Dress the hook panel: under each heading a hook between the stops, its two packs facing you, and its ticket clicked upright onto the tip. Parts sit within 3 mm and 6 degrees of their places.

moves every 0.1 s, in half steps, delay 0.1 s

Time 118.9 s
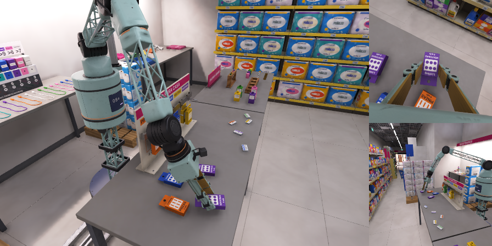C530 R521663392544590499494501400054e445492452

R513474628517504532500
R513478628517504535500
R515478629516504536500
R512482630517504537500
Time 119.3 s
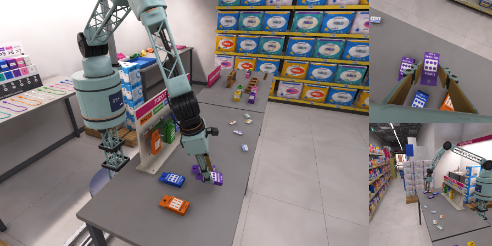C530 R524657419526596506489509401054e457480467

R514484631516504539500
R513484633516504539500
R514484634515506541500
R513486635515506541500
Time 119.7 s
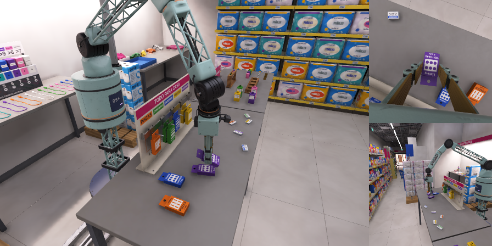C530 R526653446502599515483515403054e470477482

R513486635513504539500
R511486634512504541500
R511486634512506541500
R511490634511506543500
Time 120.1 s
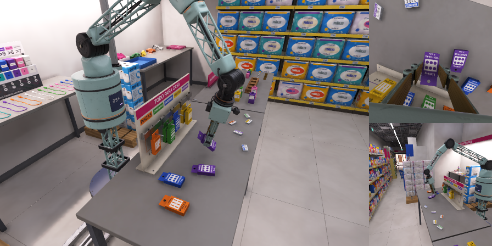C530 R529650474476594523474516405054e484481498

R509490635511506543500
R509488635511506543500
R506488635510504544500
R506490635509504546500
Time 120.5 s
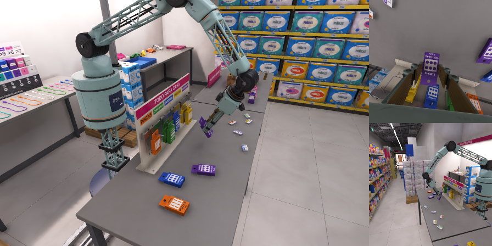C530 R531646505449581530465512407054e502495517

R503492636509504546500
R499490635509504549500
R491490625507504545500
R485494605507504537500
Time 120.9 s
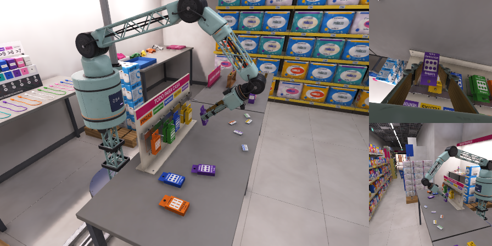C530 R531644533427560533461504408054e513513533

R480496575506504526500
R483498540
R489500519
R494498505503502502500
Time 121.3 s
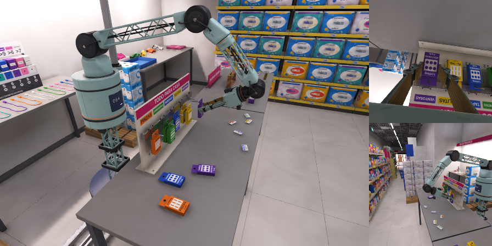C530 R528643547420548535460499408054e516518538

hold
hold
hold
hold
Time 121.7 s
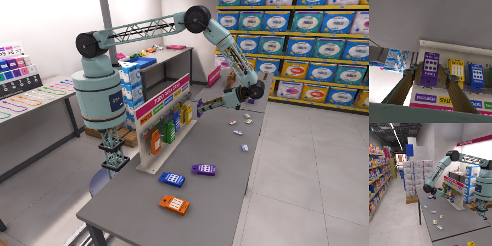C530 R527643547419547536459500409054e516518538

R493498503
R485496507
R479496509
R475498511
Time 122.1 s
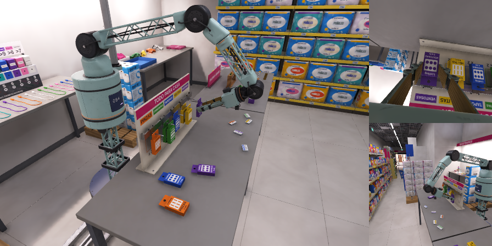C530 R526643548419547536459500409054e516517538

R467498515
R460498518
R460498518
R467500515
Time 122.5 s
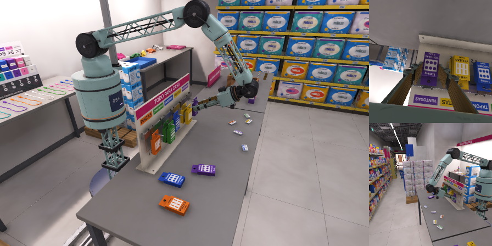C530 R518643552419547536459500409054e514510540

R477502511
R488502506
hold
R500500500
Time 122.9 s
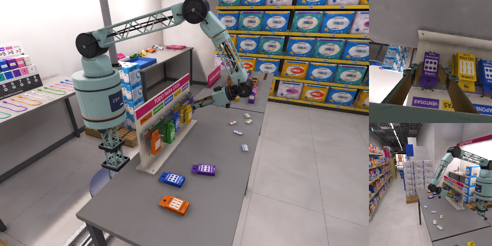C530 R514643553419547536459500409054e514508540

hold
hold
R500500500500500500519
hold
hold
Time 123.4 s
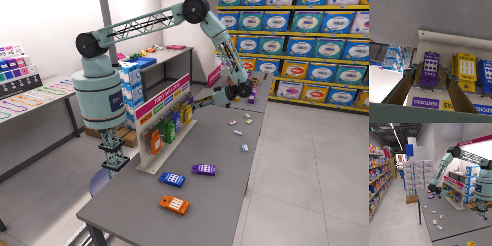C530 R513643554419547536459500409057e514508540

hold
hold
hold
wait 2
R508498496500502497500
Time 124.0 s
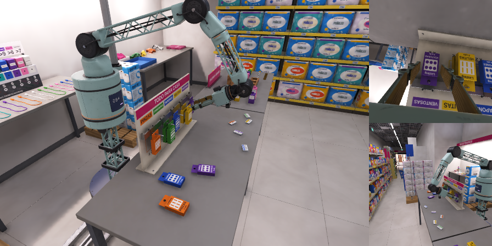C530 R513643554419547536459500409074e514508540

R519496491503504492500
R534498480516510477500
R547502470531518461500
R552508456538526448500
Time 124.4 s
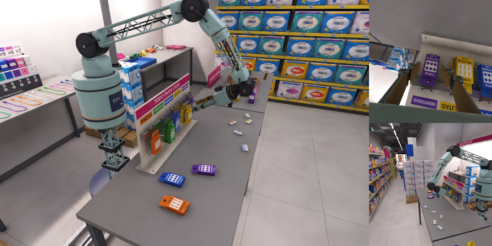C530 R519643551426552543456511411074e513506537

R552512449538530444500
R548514441535532439500
R545516434529534437500
R540516425520534435500
